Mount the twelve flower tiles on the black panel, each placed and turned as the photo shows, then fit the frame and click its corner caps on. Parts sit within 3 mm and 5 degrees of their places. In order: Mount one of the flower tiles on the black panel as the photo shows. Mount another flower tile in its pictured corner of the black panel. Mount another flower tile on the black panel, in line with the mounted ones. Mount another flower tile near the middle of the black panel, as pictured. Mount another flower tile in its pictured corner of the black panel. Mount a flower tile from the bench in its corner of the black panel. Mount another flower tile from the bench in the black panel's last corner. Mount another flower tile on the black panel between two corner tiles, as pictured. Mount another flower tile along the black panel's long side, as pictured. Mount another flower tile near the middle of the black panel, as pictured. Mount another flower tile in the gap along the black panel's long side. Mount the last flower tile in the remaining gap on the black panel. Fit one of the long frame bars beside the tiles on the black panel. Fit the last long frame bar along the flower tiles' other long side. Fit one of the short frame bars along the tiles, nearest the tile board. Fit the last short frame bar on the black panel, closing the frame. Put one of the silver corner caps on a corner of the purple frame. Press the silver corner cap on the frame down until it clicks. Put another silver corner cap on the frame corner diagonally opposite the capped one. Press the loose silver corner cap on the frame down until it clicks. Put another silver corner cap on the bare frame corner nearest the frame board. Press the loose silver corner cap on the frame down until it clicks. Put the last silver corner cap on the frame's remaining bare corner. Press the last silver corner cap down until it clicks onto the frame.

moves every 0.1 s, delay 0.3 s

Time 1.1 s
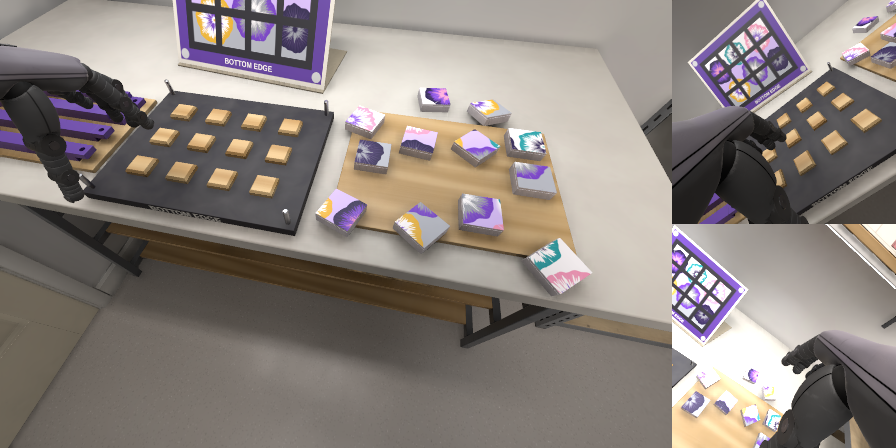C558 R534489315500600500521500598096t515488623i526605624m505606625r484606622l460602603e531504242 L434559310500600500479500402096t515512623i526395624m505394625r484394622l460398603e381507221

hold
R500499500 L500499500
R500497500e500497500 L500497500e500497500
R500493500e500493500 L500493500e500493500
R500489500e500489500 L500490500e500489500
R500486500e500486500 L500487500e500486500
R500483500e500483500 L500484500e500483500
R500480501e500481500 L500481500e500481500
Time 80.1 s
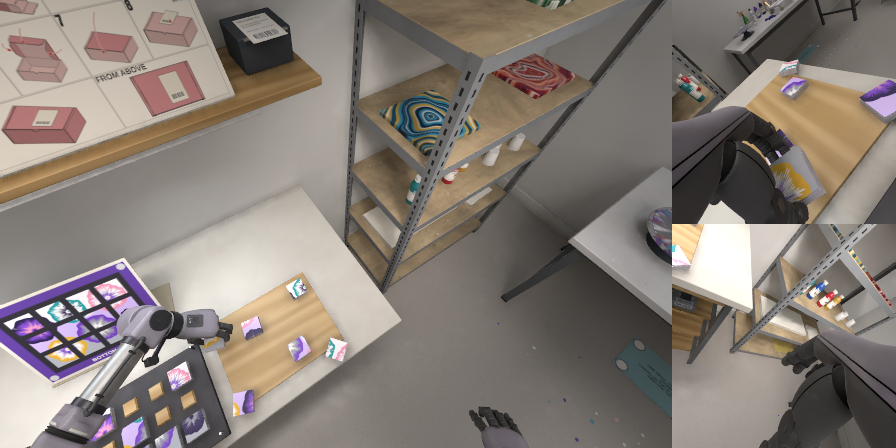C558 R582696231515599497503503600096t515488623i526605624m505606625r484606622l460602603e557631131 L409720285497600494401496485050t515487624i523422625m505421626r488457556l472460551e382636215

L464500443501525499500
L465500444501525499500
L466500446500524499500
L466500444500525499500
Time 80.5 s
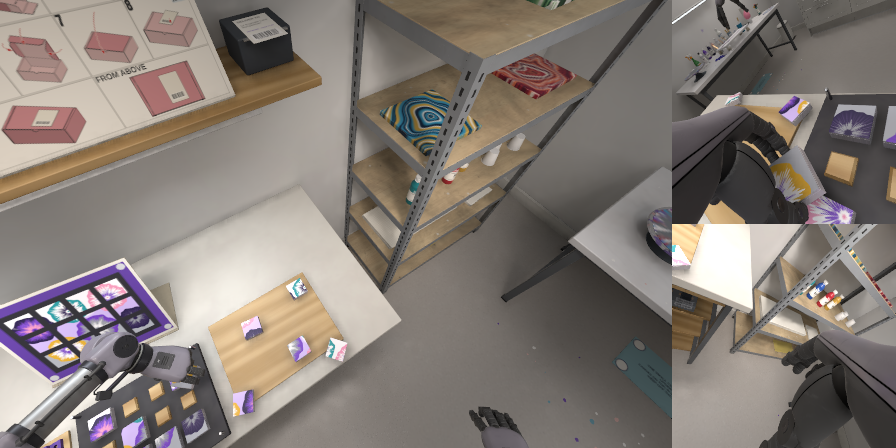C558 R582696231516599497503503600096t515488623i526605624m505606625r484606622l460602603e557631131 L395720261497600497402497521050t515487624i523422625m505422625r488457556l472460551e369621209

L466500445500524499500
L466500444500524499500
L465500444500525499500
L467500446500524499500
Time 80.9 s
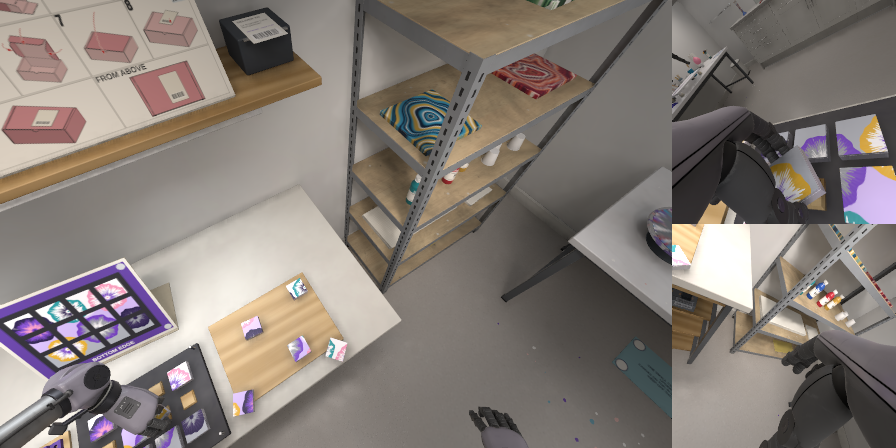C558 R582696231516599497503503600096t515488623i526605624m505606625r484606622l460602603e557631131 L381721238498600499416498554050t515487624i523422625m505422625r488457556l472460551e362608206

L472502455499521499500
L478505465499516500500
L487510479500509500500
L494515489500505500500
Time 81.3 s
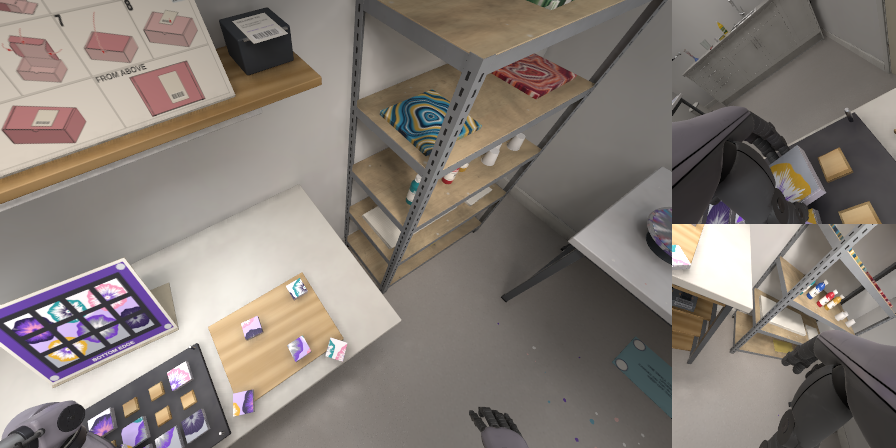C558 R582696231516599497503503600096t515488623i526605624m505606625r484606622l460602603e556631131 L367721216499600500438500579050t515487624i523422625m505422625r488457556l472460551e360601202

L498515497
L500512500
hold
L501502500
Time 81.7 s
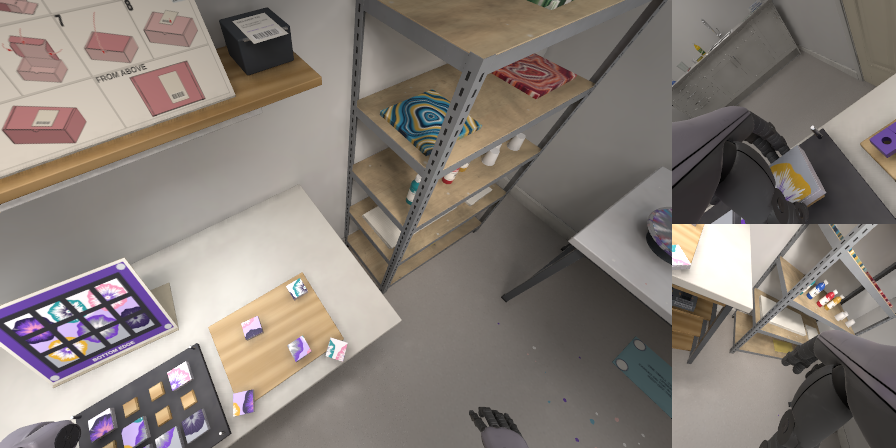C558 R582696231516599497503503600096t515488623i526605624m505606625r484606622l460602603e556632131 L363726210500600500446500584050t515487624i523422625m505422625r488457556l472460551e364607196

hold
hold
hold
L500501500501500499500
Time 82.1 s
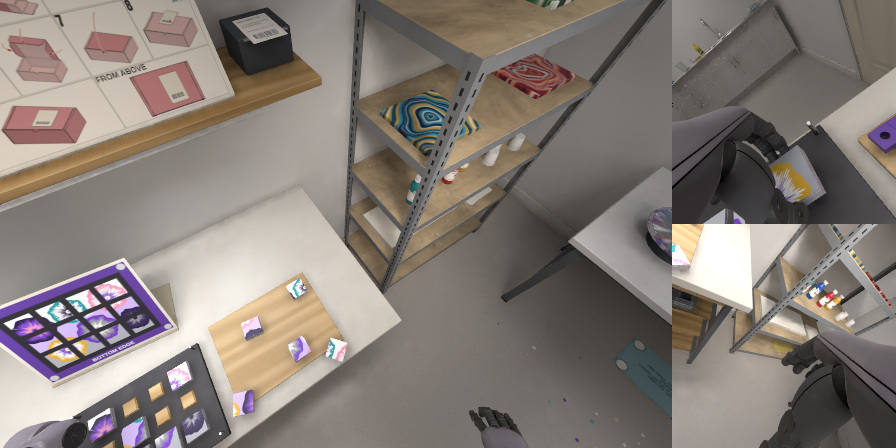C558 R582696231516599497503503600096t515488623i526605624m505606625r484606622l460602603e556632131 L363728210500600500446500584050t515487624i523422625m505422625r488457556l472460551e366610195

L500503500502500498500
L500505500
L500506500
L500506501t500484498m500507498
L500506500
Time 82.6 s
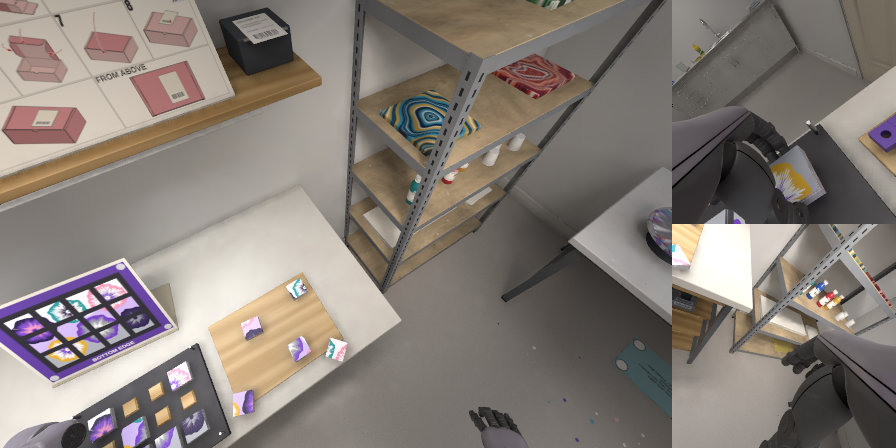C558 R582696231516599497503503600096t515488623i526605624m505606625r484606622l460602603e556631131 L363728210501600502446499584050t515487624i523422625m505422625r488457556l472460551e366611195

L500506500
L500506500t501488499i500506500m500506499
L500504500t500496500i500502500m500502500
Lt501500500i500499500m500500501
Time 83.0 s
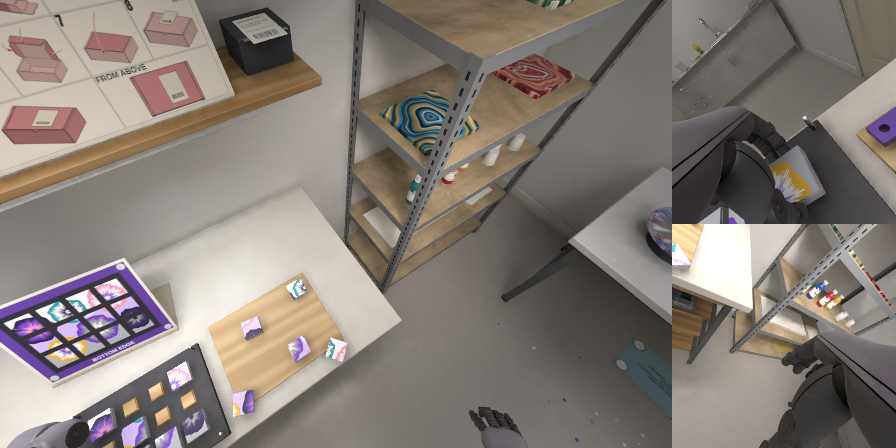C558 R582696231516599497503503600096t515488623i526605624m505606625r484606622l460602603e556632131 L363731210501600502446499584050t514486624i523422625m505421625r488457556l472460551e369614194

L500501500t500501500m500499500
Li500499500
L500500500t500501500i500499500m500499499
Lt500503500i500497500m500497500
